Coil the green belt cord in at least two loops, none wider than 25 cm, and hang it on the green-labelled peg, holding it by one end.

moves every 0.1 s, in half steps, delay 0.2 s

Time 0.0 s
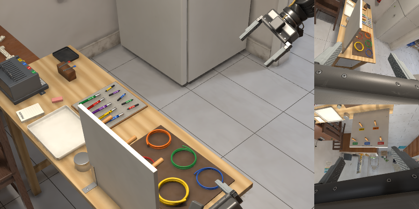C542 R563710534426560471553526419110e662706533 L513718403469545584579463549110e511700292

hold
R500506500500502500500
R500516503497504500500e509504495
R499534506495510497500e522508490
R499556511491514495500e524520491
R498580517488522494500
R495600519485526494494
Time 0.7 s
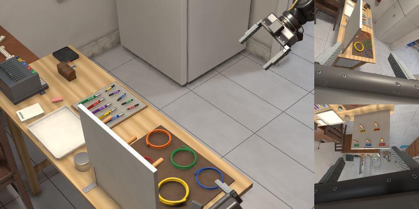C542 R563717535425561473549522415110e666708532 L513718403469546584579463549110e510701292

R492614522482530494500
R488620523481530492487
R482620522479530494500
R478618520479528494482
R474616519479528494500
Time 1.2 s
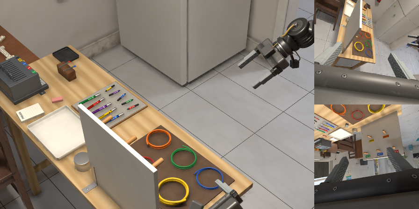C542 R560745541423561482527506404091e671719530 L514718403469546584579463549110e511700292

R471614518481528492478e482530512
R467614519481528492500e474528519
R464612519482526494478e466526522
R461612519481526492500e457520527
R457608520481524492482e446516528 Le500502500
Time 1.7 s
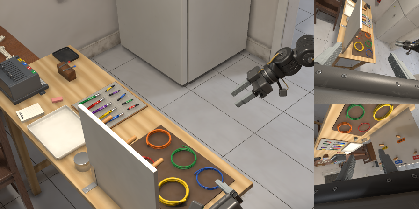C542 R554771545423563488506489401049e667725532 L514718403469545584579463549110e510700292

R454610519481524489500
R448606519482524491491
R445608518483524488500
R443606518483522488500
R439604516484522487500
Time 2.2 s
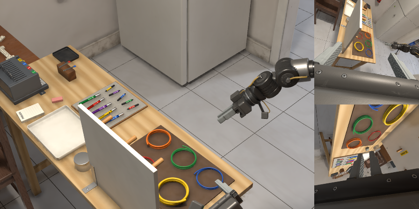C542 R541801550427568493482471406015e648729542 L513718403469546583579464549110e510700292

R439600516486522486500
R442590514487520487500
R448578511488516489500
R461556509492512491500
R474536506495508494500
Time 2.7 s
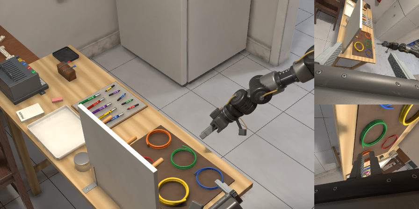C542 R527823554433574495465463414015e624731546 L513718403469546583579463549110e510700292

R487518503497504497500
R496506501499502498500
hold
R499500498
hold
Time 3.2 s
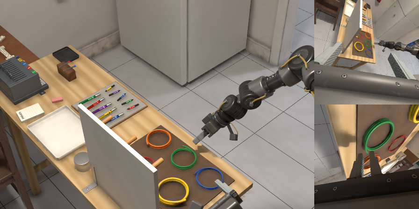C542 R523830555436577496459461418015e613734546 L513718403469545584579463549110e510700292

hold
R500500500
R497502503
R488506504500498500500
R475512507500496500500
R464520513500494500500
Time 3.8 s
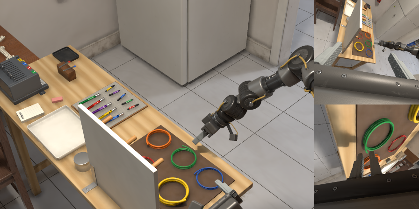C542 R522830555436577496459461417015e611734546 L513718403469545584579463549110e510701292

R460524514
R463522512500496500500
R474520506
R481516502
R486514501
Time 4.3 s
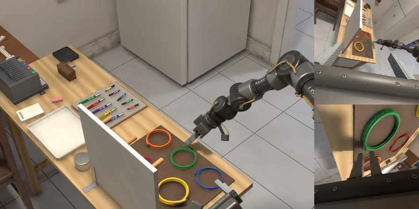C542 R514835558436577493462461416015e602737545 L513718403469546583579463549110e510700292

R489510499
R492508499
hold
R497502500
R500500500
